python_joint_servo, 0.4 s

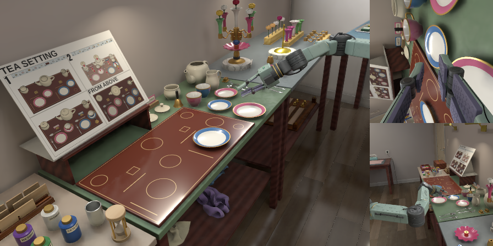R joints 22 87 -87 113 -144 61 155, 767 391 83, 68 54 -50, -39 -31 -87, 22. Torso joints 545. Base. Camera 35 1426 643, 64 -59 -49, -71 -70 -9
arm.servo_j([0.384, 1.511, -1.513, 1.976, -2.511, 1.059, 2.707])
arm.gripper.move(0.022)
torso.move(0.545)
base.move(0.000, 0.000, 0.000)

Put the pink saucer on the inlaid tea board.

arm.servo_j([0.498, 1.513, -1.512, 1.998, -2.552, 1.156, 2.791])
torso.move(0.544)
